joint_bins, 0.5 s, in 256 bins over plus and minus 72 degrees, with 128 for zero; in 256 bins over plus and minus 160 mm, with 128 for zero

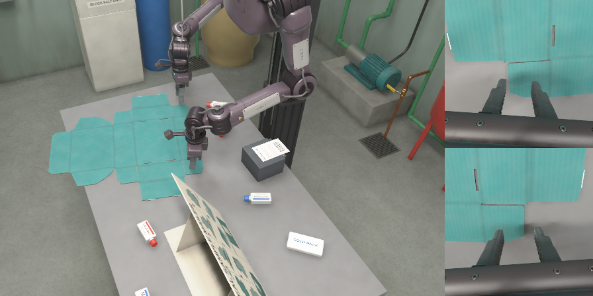R joints -23 30 -19 107 -42 -60 75, 276 -179 54, 9 8 -99, -8 -99 -9, 44. L joints -18 2 4 98 -37 -74 17, 347 195 55, 6 -10 -99, -30 -95 8, 36. Torso joints 933. Base. Camera 651 1155 1118, -28 -65 -70, -93 37 3

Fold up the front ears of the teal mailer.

128 128 129 128 126 128 128 103 129 126 130 127 126 127 127 101 128 128 128 128
